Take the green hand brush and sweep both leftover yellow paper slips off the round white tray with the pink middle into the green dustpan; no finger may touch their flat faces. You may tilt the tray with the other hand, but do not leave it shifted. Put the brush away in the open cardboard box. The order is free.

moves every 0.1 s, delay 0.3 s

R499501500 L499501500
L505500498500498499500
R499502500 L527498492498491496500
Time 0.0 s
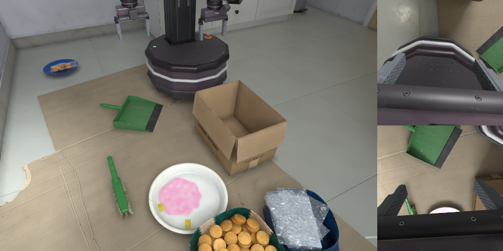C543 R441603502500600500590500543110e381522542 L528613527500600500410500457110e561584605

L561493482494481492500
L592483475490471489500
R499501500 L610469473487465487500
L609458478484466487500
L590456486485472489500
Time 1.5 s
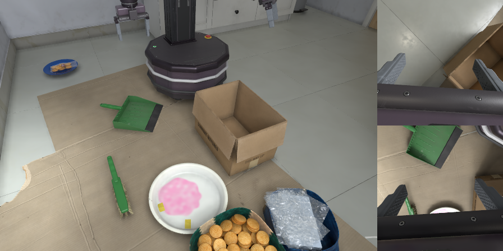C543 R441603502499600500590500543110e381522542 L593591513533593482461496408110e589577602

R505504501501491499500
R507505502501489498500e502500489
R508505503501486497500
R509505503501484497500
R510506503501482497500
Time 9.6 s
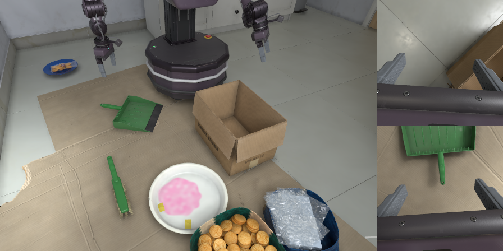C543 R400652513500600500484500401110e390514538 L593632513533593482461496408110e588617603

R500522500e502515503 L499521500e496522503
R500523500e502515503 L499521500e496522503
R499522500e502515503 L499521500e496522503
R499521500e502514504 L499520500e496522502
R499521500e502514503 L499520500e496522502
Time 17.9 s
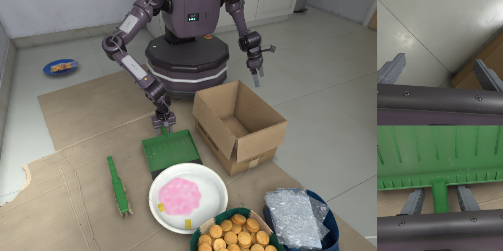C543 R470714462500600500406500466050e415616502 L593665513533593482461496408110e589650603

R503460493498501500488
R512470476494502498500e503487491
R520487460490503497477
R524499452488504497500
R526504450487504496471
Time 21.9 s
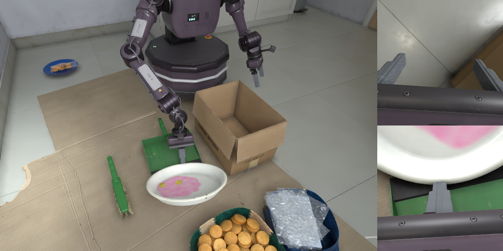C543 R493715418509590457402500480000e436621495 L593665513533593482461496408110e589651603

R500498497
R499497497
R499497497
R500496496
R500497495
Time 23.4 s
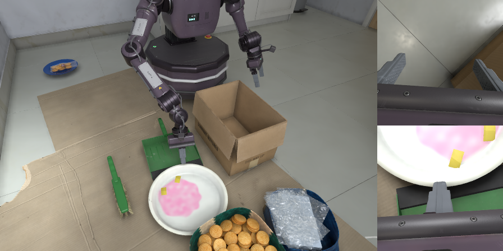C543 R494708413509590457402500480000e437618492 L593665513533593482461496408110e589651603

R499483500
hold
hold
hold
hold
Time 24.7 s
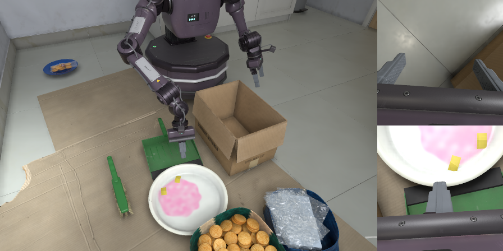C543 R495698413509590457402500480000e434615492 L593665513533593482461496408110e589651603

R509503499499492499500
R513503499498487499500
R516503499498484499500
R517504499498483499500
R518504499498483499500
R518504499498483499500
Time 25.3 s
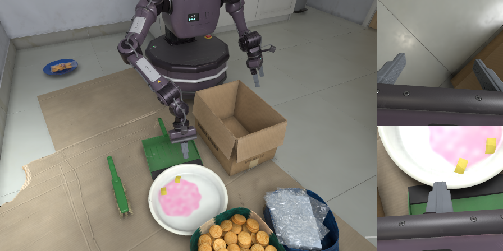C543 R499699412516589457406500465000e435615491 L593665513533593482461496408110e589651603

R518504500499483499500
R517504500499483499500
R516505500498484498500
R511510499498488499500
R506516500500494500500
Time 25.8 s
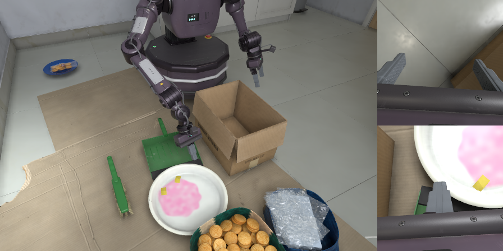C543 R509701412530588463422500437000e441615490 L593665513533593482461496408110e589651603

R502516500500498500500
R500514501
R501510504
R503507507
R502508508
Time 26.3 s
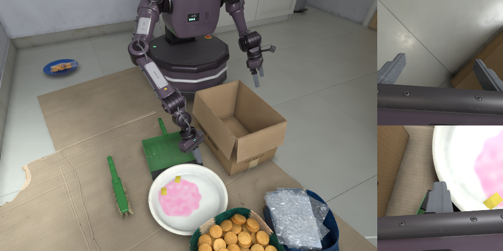C543 R513707412536587466433500426000e446617490 L593665513533593482461496408110e589651603

R502509508
R502509506
R502509504500500499500
R502509504
R501507503
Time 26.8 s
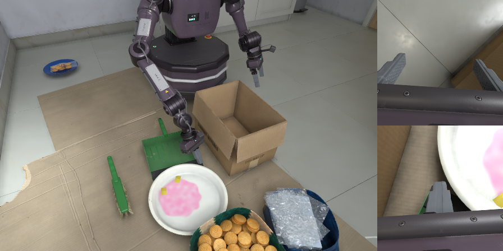C543 R514712416536587466433499426000e446619491 L593665513533593482461496408110e589651603

R500505501
R500504501
hold
hold
hold
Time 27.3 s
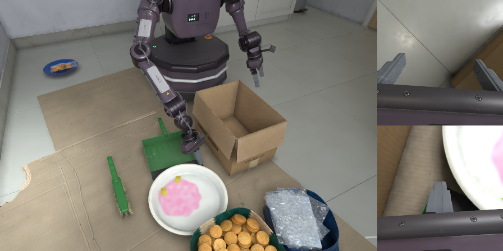C543 R515715417537587466433500426000e446621492 L593665513533593482461496408110e589651603

hold
hold
R500500499
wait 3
R500494500
R500486499
R499477497500501500500
R498473496500502500500
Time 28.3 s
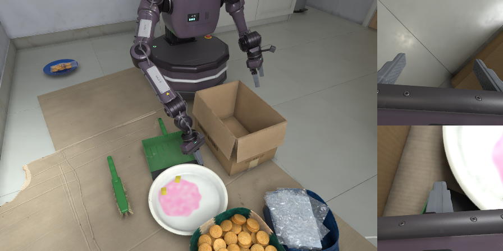C543 R515715418537587466433500426000e446620492 L593665513533593482461496408110e589651603

R495479485500506500500
R494491477500510500500
R496503482500508500500
R498509491
R499512497500501500500
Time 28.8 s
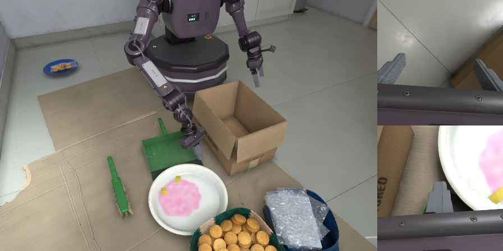C543 R513703413534587464428500431000e444616490 L593665513533593482461496408110e589651603

R500512500
R501509503
R502507507
R502507508
R502510509
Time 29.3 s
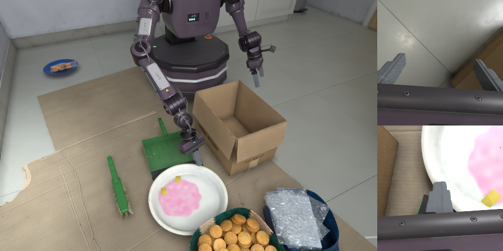C543 R512708409532587462424500435000e448618490 L593665513533593482461496408110e589651603

R502513509
R501513507
R500513505
R499512503
R499510502
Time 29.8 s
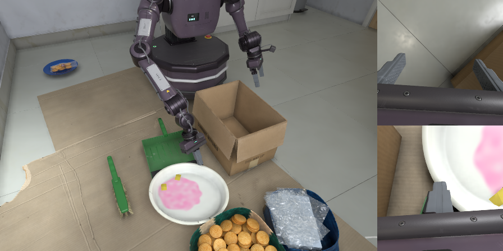C543 R514711413533586462424500435000e447619491 L593665513533593482461496408110e589650603

R499507501
R500504501
hold
hold
hold
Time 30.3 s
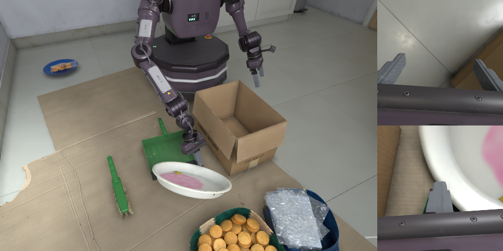C543 R514714414532587462424500435000e448621492 L593665513533593482461496408110e589651603

hold
hold
hold
R499501500
R499499499
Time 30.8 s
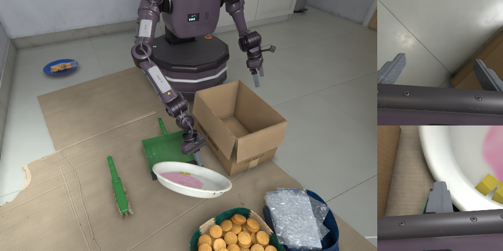C543 R514714414532587462424500435000e448621492 L593665513533593482461496408110e589651603

R499497498
R499497498
R499497497
R499497497
R499497497
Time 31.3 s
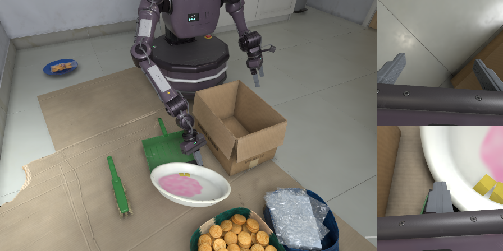C543 R514712413532586462424499435000e447620491 L593665513533593482461496408110e589651603

R499498497
R498499497
R499500498
R499501498
R499501498
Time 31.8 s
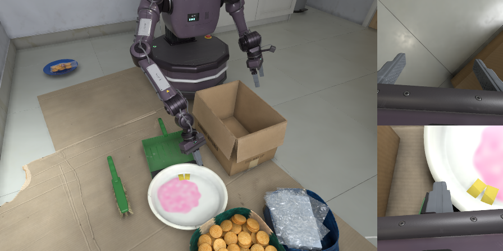C543 R513709411532586461424499435000e447618491 L593665513533593482461496408110e589651603

R499500497
R499499496
R499493498
R499487499
R500479499
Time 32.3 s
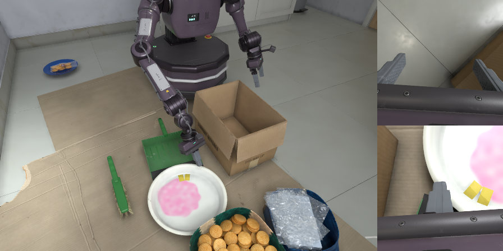C543 R512708409532587462424500435000e449618490 L593665513533593482461496408110e589651603

R500474499
R500483500
R500495500
hold
hold
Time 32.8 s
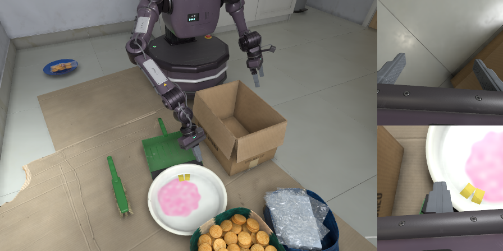C543 R512698409532587462424500435000e443614489 L593665513533593482461496408110e589651603

R490497499500501499500
R479492497499502499500
R466486494499503499500
R458482494499503499510
R452481493498504498506
R450484493498504498510
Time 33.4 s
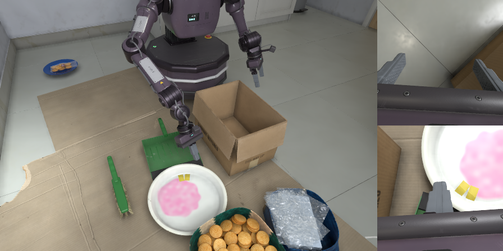C543 R506695408532586461423500437000e435612490 L593665513533593482461496408110e589651603

R448489492498505499500
R447494492498505499520
R446499492498504498500
R446502492498504498511
R446503492498504499500
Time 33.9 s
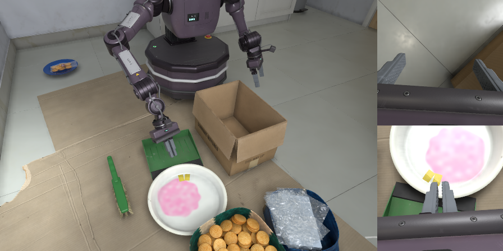C543 R479686404530584455418499443014e417606496 L593665513533593482461496408110e589651603

R446503492498504499510
R446503492498505499500
R447503492498505499510
R448503492498504498500
R450503493498504498504
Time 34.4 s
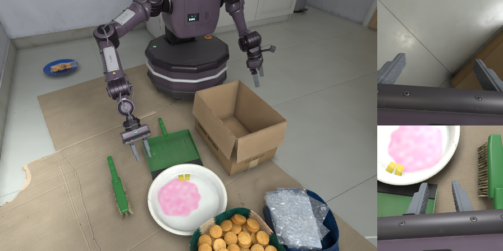C543 R449687400529581449413500450041e407604502 L593665513533593482461496408110e589651603

R461503494498503499500
R474502495499502500500
R487502497
hold
R500502500
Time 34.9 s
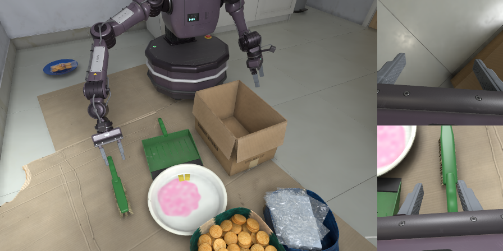C543 R424687396527579445410500456055e405604503 L593665513533593482461496408110e588651603

hold
R499503500
R499509499
R500516499
R499523499
R499527499
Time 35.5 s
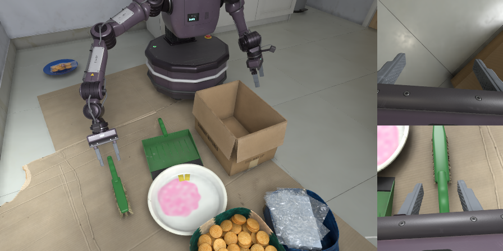C543 R422689396526579445410500457055e406604503 L593665513533593482461496408110e588651603

R499529499
R499527498
R499522498
R500517498
R499510498
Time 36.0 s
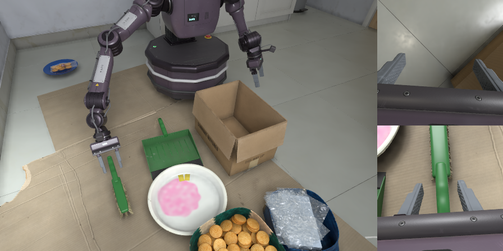C543 R422702396527579445410500456055e414612500 L593665513533593482461496408110e588651603

R499504498
hold
R499502498500501500460
R499502498500501500460
R499502499500500500460
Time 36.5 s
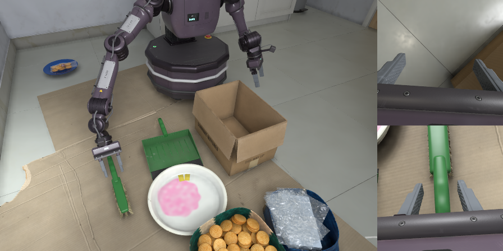C543 R422706396526579445410500457055e418615498 L593665513533593482461496408110e589651603

hold
R500502498500500499460
R500502498500500499468
hold
hold
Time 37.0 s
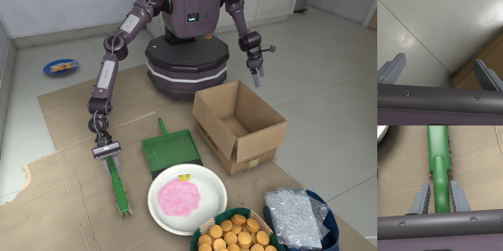C543 R422706396526579444410500457022e418615499 L593665513533593482461496408110e589651603

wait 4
R500503497
hold
hold
hold
R500494499
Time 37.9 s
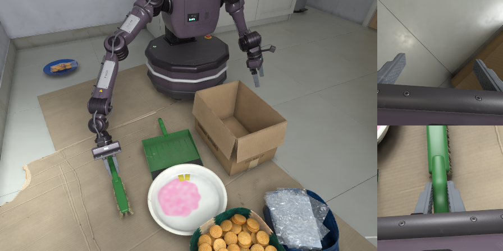C543 R422706396526579444410500457022e419615498 L593665513533593482461496408110e589651603

R501484499
R504473498
R511469499499501500500
R518475499499502500500
R524483500499502499500
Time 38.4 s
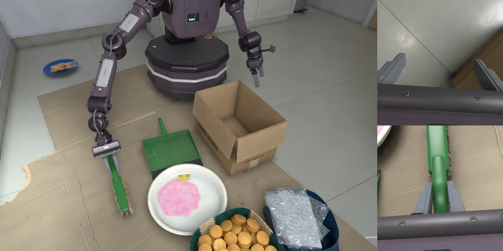C543 R423701396526579445410500457022e412610500 L593665513533593482461496408110e589651603

R534492501499503499500
R542496501499504499500
R548500502499505499500
R548502502499505499500
R549503501499504499500
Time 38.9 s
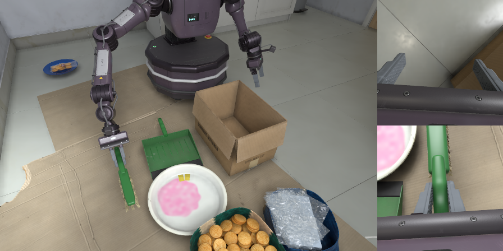C543 R436691396523579443408499462022e408606502 L593665513533593482461496408110e589651603

R549502501498504499500
R549502502498504499500
R549502502499505499500
R549502502499505499500
R548502502499505499500
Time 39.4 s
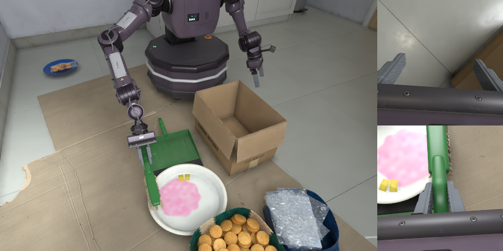C543 R466692398517579441404500472022e416611498 L593665513533593482461496408110e589651603

R546503502499504500500
R543502502499504500500
R533502502499503499500
R522501501499502499500
R510500500
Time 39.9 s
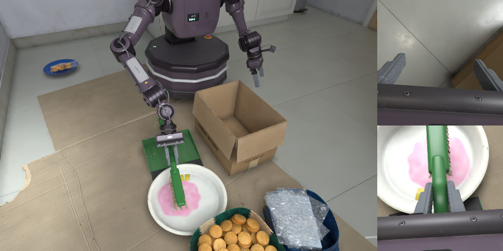C543 R489693399512578439402500480022e431617493 L593665513533593482461496408110e589651603

R504500500
hold
R500500500499500500500
hold
R500501500499501500500
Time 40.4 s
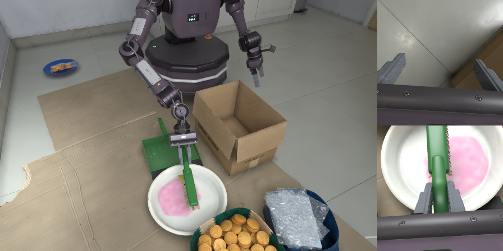C543 R498694399511578439401500483022e436618493 L593665513533593482461496408110e589651603

R502505500499504500500
R503512500499508500500
R503519500499510500500
R503524501499509499500
R502523502499505499500
R500518503499502500500
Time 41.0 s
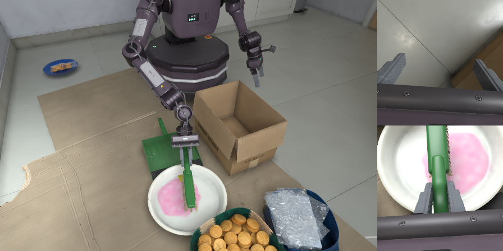C543 R499699399504578438400500494022e441621493 L593665513533593482461496408110e589651603

R500509509
R499504517
R499504523
R499504525
R499503524
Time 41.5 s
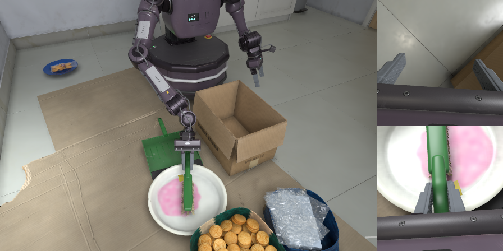C543 R499706403501577436400500499022e442624495 L593665513533593482461496408110e589650603

R499503520
R500503512
R500503506
R499498506
R499491508
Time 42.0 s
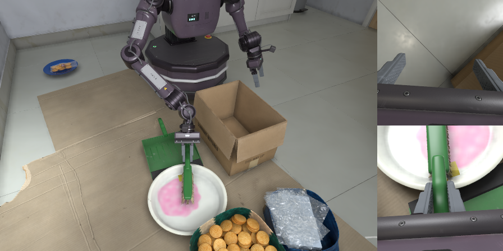C543 R499706413501577436400500499022e435625497 L593665513533593482461496408110e589651603

R500484508
R500481509
R499483508
R500487508
R500492512
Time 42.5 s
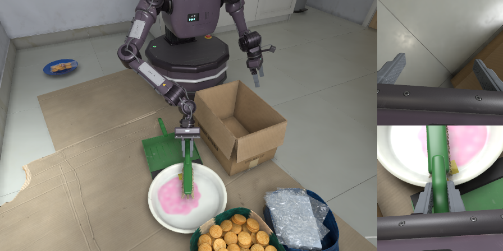C543 R499700418501578437400500499022e430623498 L593665513533593482461496408110e589651603

R500494515
R500486500
R502476481
R506478468
R509487465
